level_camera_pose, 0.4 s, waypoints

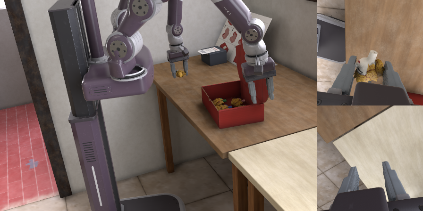R 280 533 1108, 13 99 0, 99 -13 0, 45. L 32 649 1697, 3 100 2, 97 -4 23, 50. Base. Camera 754, -5 43 90, 99 11 0
R570633527513599500599487500045 L508662674503600502597496523050 B500500500

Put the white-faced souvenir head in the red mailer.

L520660651504600500597496477040
